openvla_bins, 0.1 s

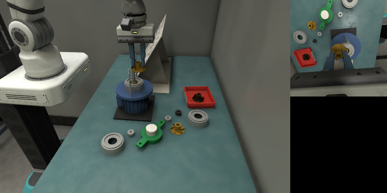R -24 -118 632, 4 82 57, -99 -4 14, 22. Base. Camera 491, -3 -82 -57

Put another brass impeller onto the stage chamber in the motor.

124 126 134 128 128 128 1 128 128 128
